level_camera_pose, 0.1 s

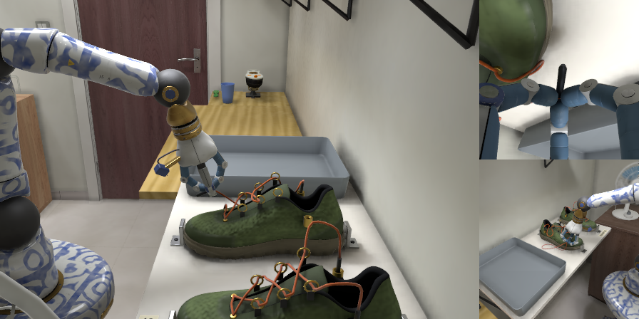R -58 406 826, 29 95 13, -23 -7 97, 3, tips 0 -10 132, 8 6 132, -6 4 131. Base. Camera 1567, 0 37 93, 100 -1 0
R485602457529595513477493597003t500500500i500500500m500500500 B500500500

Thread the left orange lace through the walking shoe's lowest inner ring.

R485600454528594517461495592000t500501499i498498499m501500500
